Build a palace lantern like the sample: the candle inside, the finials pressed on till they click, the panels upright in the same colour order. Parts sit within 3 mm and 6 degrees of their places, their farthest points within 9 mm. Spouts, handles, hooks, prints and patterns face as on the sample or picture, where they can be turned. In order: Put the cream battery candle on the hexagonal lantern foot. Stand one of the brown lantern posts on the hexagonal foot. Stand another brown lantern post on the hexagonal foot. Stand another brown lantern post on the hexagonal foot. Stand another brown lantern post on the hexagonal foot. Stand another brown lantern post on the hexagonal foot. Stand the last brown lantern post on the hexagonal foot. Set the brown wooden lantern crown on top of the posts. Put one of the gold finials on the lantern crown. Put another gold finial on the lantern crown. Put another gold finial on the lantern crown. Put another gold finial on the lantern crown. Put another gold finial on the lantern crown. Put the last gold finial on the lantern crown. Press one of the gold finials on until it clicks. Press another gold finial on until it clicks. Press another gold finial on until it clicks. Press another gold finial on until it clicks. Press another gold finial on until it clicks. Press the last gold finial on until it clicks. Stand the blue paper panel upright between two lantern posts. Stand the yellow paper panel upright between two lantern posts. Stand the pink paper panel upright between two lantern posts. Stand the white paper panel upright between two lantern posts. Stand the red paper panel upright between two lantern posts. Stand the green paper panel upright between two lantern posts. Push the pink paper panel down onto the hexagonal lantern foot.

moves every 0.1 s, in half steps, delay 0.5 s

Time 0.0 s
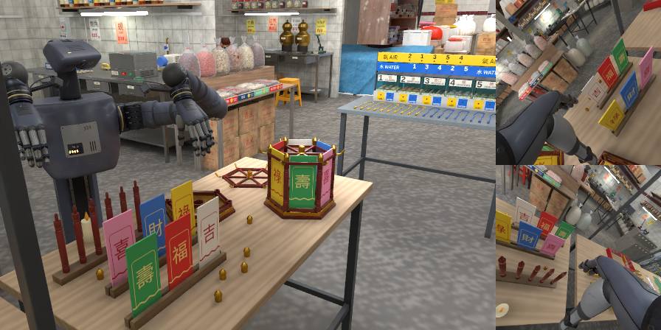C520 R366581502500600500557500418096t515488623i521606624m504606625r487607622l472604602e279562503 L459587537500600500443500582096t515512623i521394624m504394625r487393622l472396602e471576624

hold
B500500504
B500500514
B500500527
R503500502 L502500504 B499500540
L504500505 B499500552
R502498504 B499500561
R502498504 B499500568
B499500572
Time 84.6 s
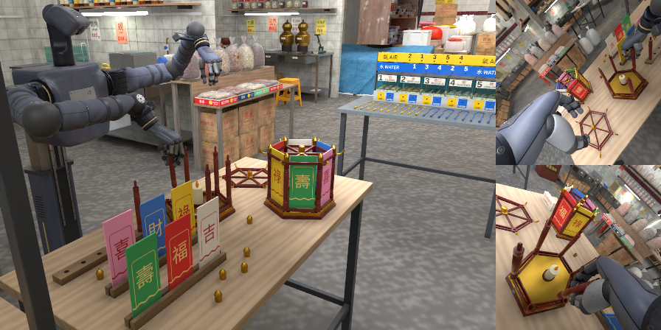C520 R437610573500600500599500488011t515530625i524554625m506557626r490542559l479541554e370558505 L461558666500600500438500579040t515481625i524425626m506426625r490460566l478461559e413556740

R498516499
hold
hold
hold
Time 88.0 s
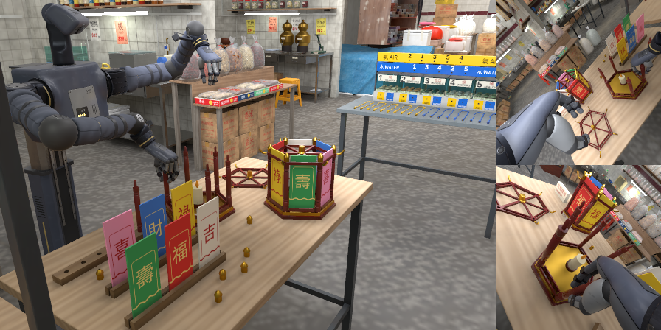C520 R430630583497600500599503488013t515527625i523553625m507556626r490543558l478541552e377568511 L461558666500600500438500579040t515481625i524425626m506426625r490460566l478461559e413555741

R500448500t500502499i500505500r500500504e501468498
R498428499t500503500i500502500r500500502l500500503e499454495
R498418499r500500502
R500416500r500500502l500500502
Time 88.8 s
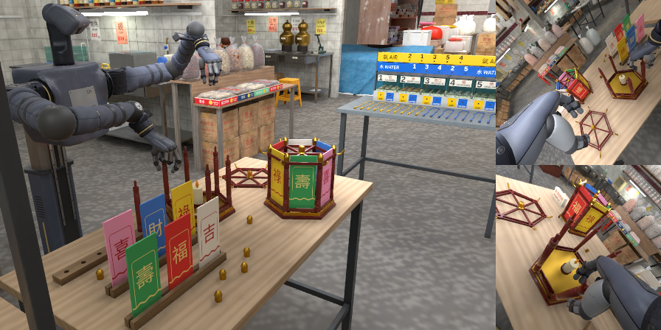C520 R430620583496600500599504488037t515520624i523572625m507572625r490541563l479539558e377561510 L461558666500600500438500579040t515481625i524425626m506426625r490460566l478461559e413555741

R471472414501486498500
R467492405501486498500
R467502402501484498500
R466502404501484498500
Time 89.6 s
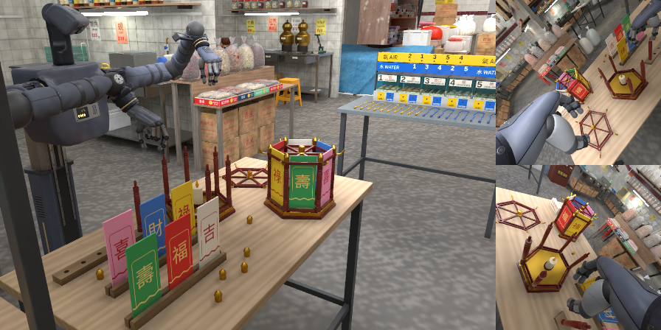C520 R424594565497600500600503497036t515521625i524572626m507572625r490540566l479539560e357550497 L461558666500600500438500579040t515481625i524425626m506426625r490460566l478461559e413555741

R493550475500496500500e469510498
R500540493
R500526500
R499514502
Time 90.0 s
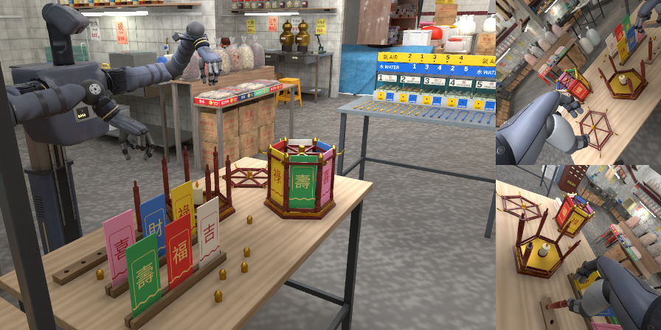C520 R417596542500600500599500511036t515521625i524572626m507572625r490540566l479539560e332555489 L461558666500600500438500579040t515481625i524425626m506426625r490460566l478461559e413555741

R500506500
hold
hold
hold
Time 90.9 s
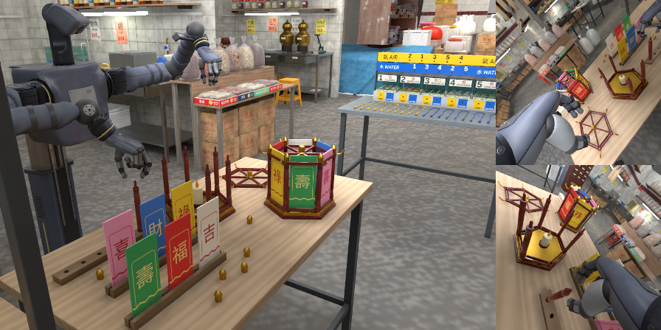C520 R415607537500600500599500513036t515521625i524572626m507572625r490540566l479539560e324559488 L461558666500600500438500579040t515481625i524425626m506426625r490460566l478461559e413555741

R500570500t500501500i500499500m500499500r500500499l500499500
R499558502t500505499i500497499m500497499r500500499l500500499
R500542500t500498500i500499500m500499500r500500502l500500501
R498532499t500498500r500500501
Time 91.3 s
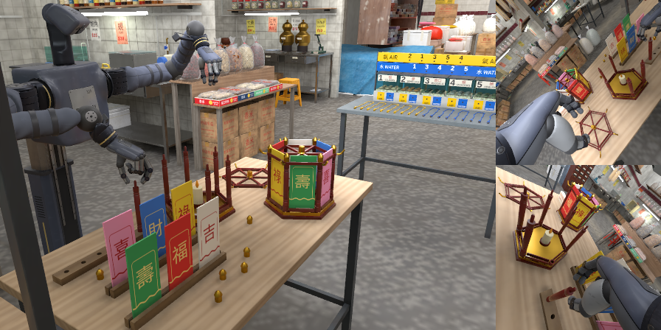C520 R416614537500600500599500514029t515526624i524570625m507570625r490540566l479539559e324561488 L461558666500600500438500579040t515481625i524425626m506426625r490460566l478461559e413555741

R498526499r500500501
R500518500
R500512500
hold
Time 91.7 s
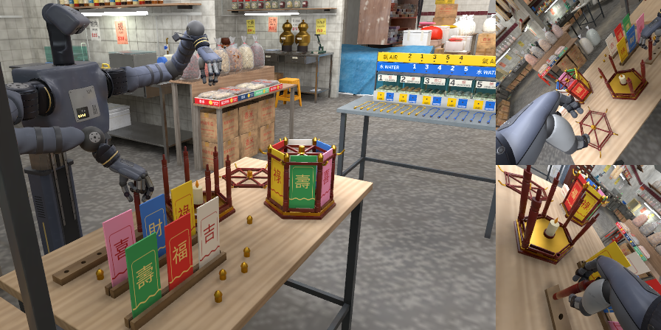C520 R416627537500600500599500514024t515528624i524568625m507568625r490540565l479539559e326566489 L461558666500600500438500579040t515481625i524425626m506426625r490460566l478461559e413555741

hold
hold
Rt500504500i500496500m500495500
hold
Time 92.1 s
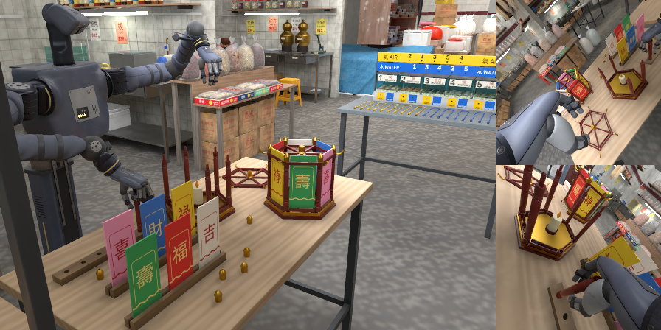C520 R416634537500600500599500514025t515527624i524567625m507567625r490540566l478539559e326568489 L461558666500600500438500579040t515481625i524425626m506426625r490460566l478461559e413555741

Rt500504500i500496500m500495500
Rt500499500i500495500m500495500
Rm500495500
Ri500495500m500495500
Rt500499500i500495500m500495500
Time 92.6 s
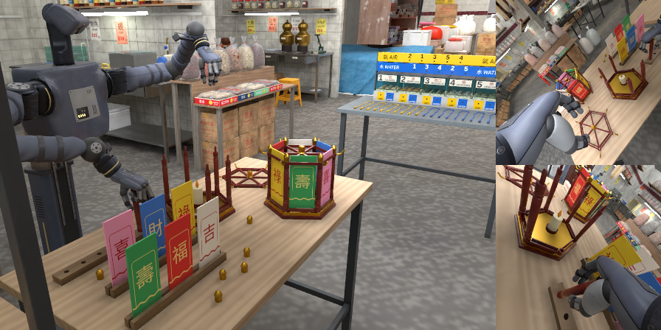C520 R416635537500600500599500514024t515527624i524566625m507566625r490540566l478539559e326569489 L461558666500600500438500579040t515481625i524425626m506426625r490460566l478461559e413555741

Ri500495500m500495500
Ri500495500m500499500
Ri500495500
Rt500505499i500499499m499498499
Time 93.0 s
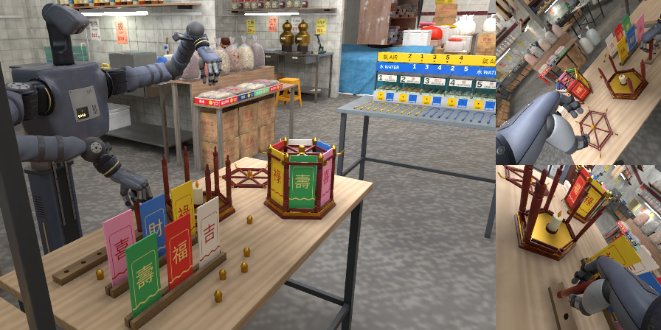C520 R415635537500600500599500514017t515528624i524560625m507559625r490540566l478539559e326569489 L461558666500600500438500579040t515481625i524425626m506426625r490460566l478461559e413555741

Rt501510498i499498498m499495498r500500498l501500498
R500490500t501509499i499499499r500500497
R500472500t501506499m500496499l501500497e503480499
R503452502t500505499r500500497e499478497
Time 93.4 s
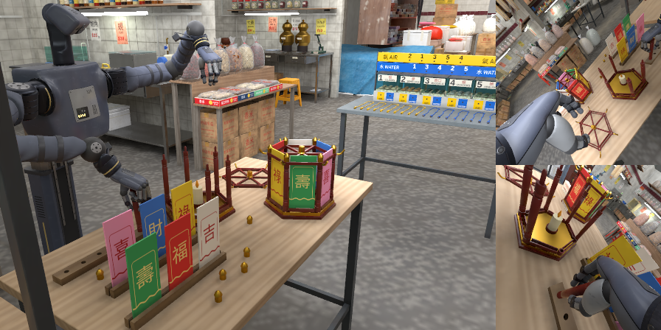C520 R416635537500600500599500514014t515526624i524555626m507555626r490540566l478539559e326569489 L461558666500600500438500579040t515481625i524425626m506426625r490460566l478461559e413555741

R508434507i499497499r500500497l500501498e505476499
R523430520m500496498r500501498l500501498e531478502
R550440541 Le496494502
R571454557
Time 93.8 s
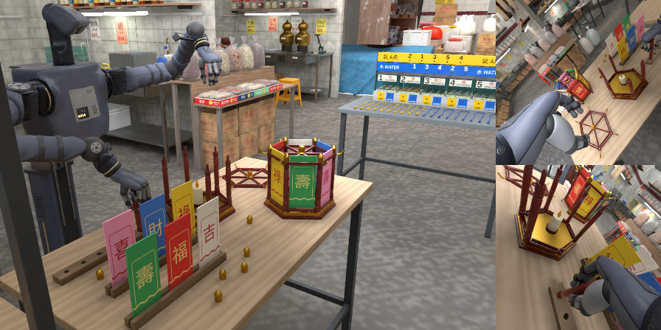C520 R416634537500600500599500514011t515528624i524554625m506555625r490540564l479539558e326568489 L461558666500600500438500579040t515481625i524425626m506426625r490460566l478461559e413555741

R582466566
R578486564
R569506556
R547526539i500498499r500501499
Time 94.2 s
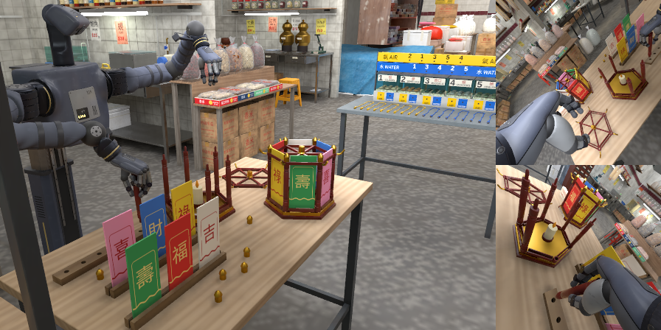C520 R417623538501600500599499514011t515528624i523554625m506555626r490540561l479540555e329563489 L461558666500600500438500579040t515481625i524425626m506426625r490460566l478461559e413556740

R522536518t499507498l500500499
R504534505t499508498m500495498r500501498
R498524499t499506499m500496499
R498512499m500496498
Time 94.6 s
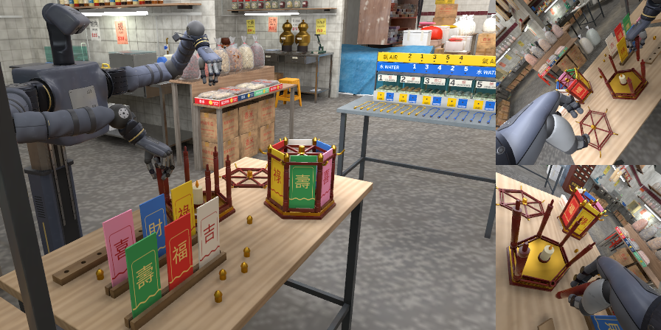C520 R432614551500600500599500514011t515528624i523554625m506555626r490541561l479540555e351561494 L461558666500600500438500579040t515481625i524425626m506426625r490460566l478461559e413555741

Rm499496498
Rr500500501
hold
hold
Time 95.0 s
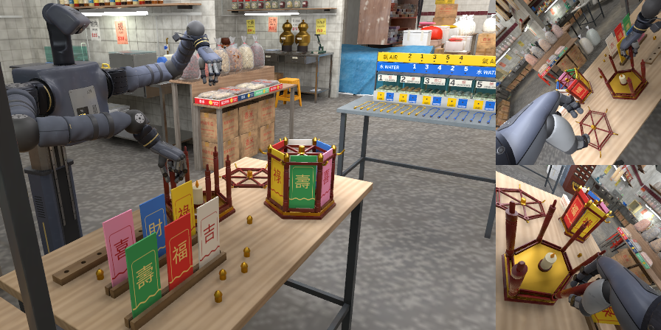C520 R441620558500600500599500514011t515528624i524554625m507555626r490542560l478540554e359565498 L461558666500600500438500579040t515481625i524425626m506426625r490460566l478461559e413555741

R502502501499500502500
R506504501495500504500
R508506502493500505500
R508506502
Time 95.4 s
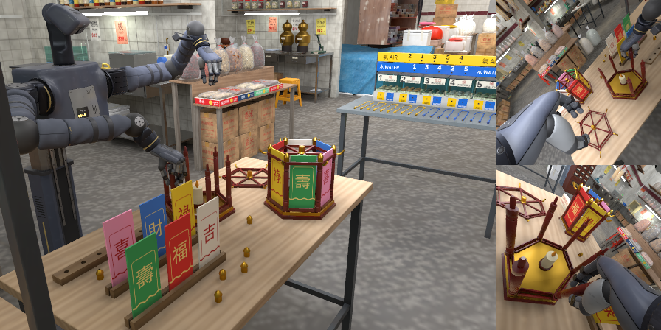C520 R441622558500600500599500514011t515528625i524554625m506555626r490542559l478540554e359566498 L461558666500600500438500579040t515481625i524425626m506426625r490460566l478461559e413555741

R503508502497500501500
R500510500
R500510500
R500508500
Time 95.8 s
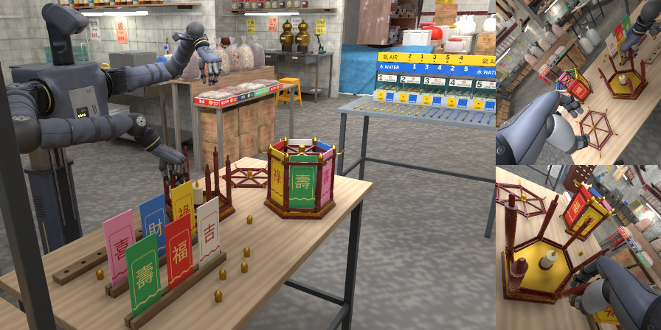C520 R441622558499600498599501514011t515528625i524554625m506555626r490542560l478540554e360566499 L461558666500600500438500579040t515481625i524425626m506426625r490460566l478461559e413555741

R500506500
Rt500507498i500499500m500495498
Rt500508498r500500499
Rt500509498l500501499
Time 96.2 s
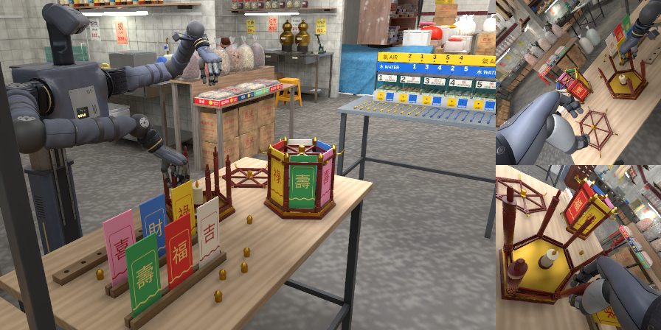C520 R442625558497600496599503514011t515528625i524554625m506555626r490542560l478540554e362566500 L461558666500600500438500579040t515481625i524425626m506426625r490460566l478461559e413555741

R500504500r499500498
R500512500i499498499
R500520500r500501499
R500526500
R499528497
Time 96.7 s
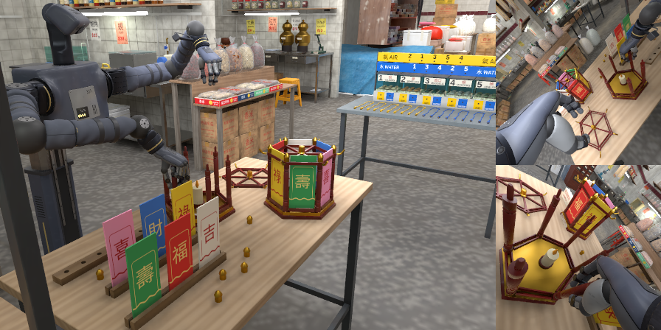C520 R443625558498600496599503514011t515528624i524554625m506554626r490542559l478540554e362567500 L461558666500600500438500579040t515481625i524425626m506426625r490460566l478461559e413555741

R499526497
R499522497500500500500
hold
Ri500499500
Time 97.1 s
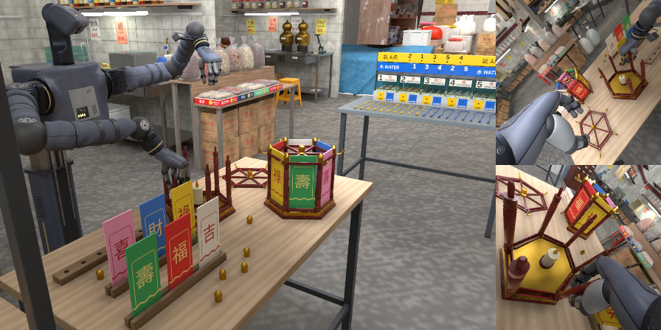C520 R443627558498600496599503514011t515528625i523553625m506554626r490542558l478541553e362568500 L461558666500600500438500579040t515481625i524425626m506426625r490460566l478461559e413555741

R499516497
hold
hold
R498514496
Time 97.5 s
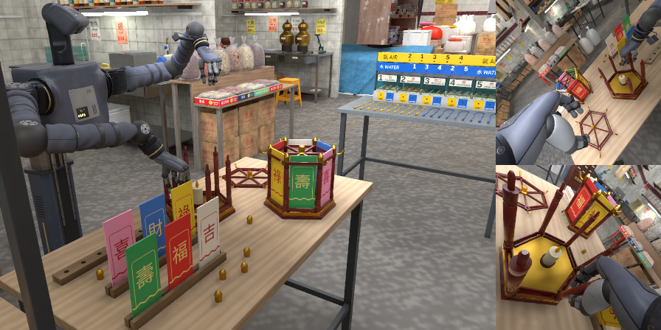C520 R443629558498600496599503514011t515527625i523553625m506553625r490543558l478541553e362570500 L461558666500600500438500579040t515481625i524425626m506426625r490460566l478461559e413555741

R499514495
hold
R499514495
R499514495500500500500
hold
R499514497500500500500
R500514496
R500514493
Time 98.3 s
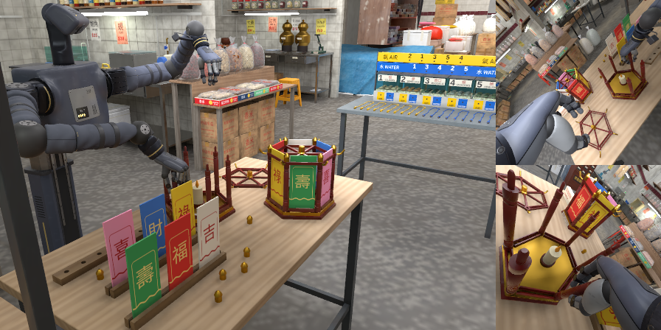C520 R443630558498600496599503514011t515527625i524553625m506553625r490543558l478541553e362570500 L461558666500600500438500579040t515481625i524425626m506426625r490460566l478461559e413555741

hold
R500514496500500500500
hold
hold
Rt500505499i500499500m500499499 L511516497500502500500t500503500i500498500m500497500
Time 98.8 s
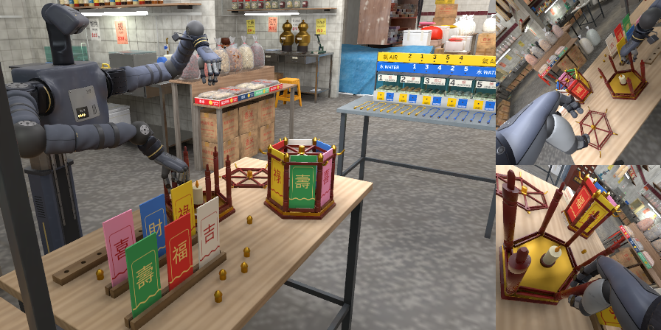C520 R443630558498600496599502514011t515527625i524553625m506553625r490543558l478541553e362570500 L461558666500600500438500579040t515481625i524425626m506426625r490460566l478461559e413555741

R500512496t500499500i500499500m500499500 L524532495500504500500
Rt500498500i500502500m500502500 L536552493500506500500
R499512497t500497500i500503500m500503500 L544566491500508500500
R498510496t500497500i500505500m500505500 L551578492500508500500
R498508496t500494499i500512500m500512500r500500502l500500502 L553584492500508500500
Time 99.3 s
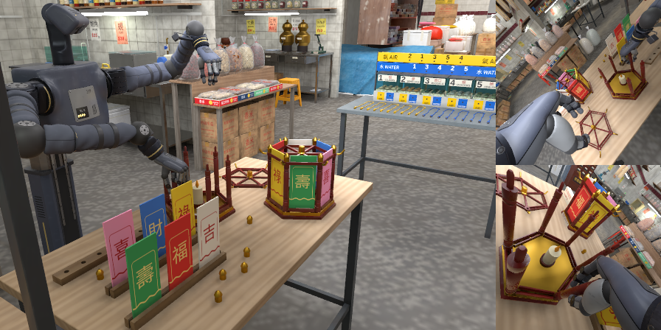C520 R443630558498600497599502514011t515527625i524554625m506553625r490543558l478541553e362570500 L461558666500600500438500579040t515481625i524425626m506426625r490460566l478461559e413555741

R498494499t500490499i500518500m500518500r500500503 L554588490501508498500
R498476499t500494500i500515500r500498505l501497503 L556588491499510497500
R498448499t500499500m500509500r500498504l501498503e499468495 L553586492498510499500
R500426500t500503500r500499502l500500503e500458496 L551584492498508499500e521522480
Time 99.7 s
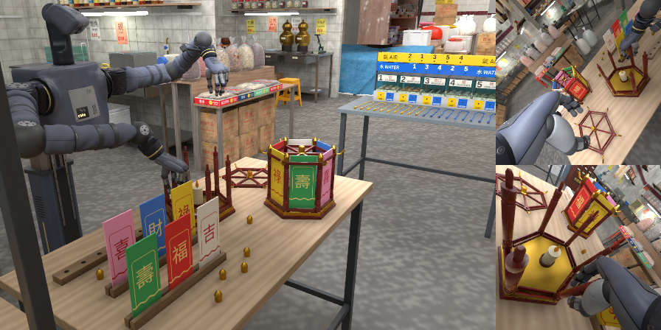C520 R443630558498600496599502514016t515524625i524556625m506555625r490543558l478541553e362570500 L469570665500600500443500582045t514483625i524424626m506423625r490460566l478461559e413557741

R500416500r500500502l500501503e499458497 L552586493501508498500e523520476
R500414500r500500502l500500502e499458497 L552586493501510498500
R498416499e498456499 L553588492500510500500
R495414493r500500502l500499501 L553586492498508499500
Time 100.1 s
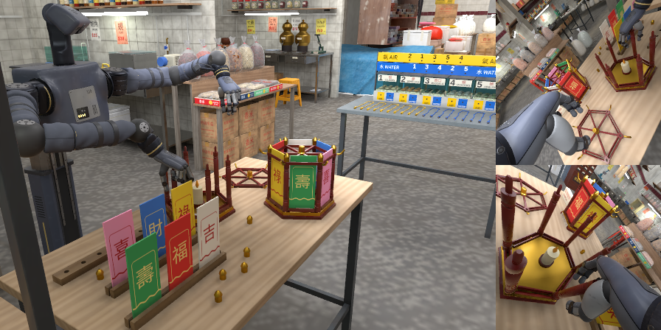C520 R442626557498600496599503514042t515516624i524573625m506573625r490541562l479539555e361569500 L481590663500600500449500586046t514483625i524424626m506423625r490460566l478461559e415562739

R476420474r500499501 L551586492499508497500
R456430456502500501500 L546586492501508498500
R441448438503500499500 L532584493501506498500
R433464429 L517576494
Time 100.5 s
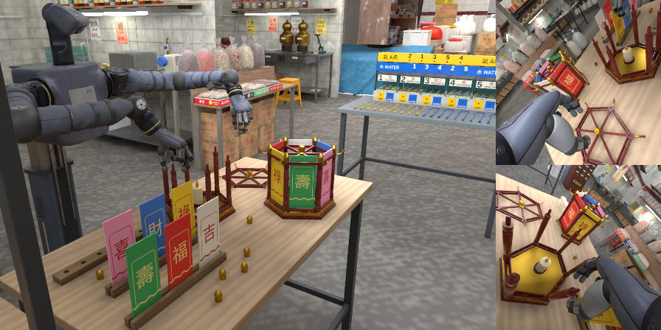C520 R443610557498600496599502514040t515519624i524574625m506574625r490541564l478540558e361559499 L491606662500600500454500589046t514483625i524424626m506423625r490460566l478461559e421567733

R431468428 L508558498e504518486
R430468429502500501500 L502540501
R430468429 L501524503
R433468429501500498500 L500516500
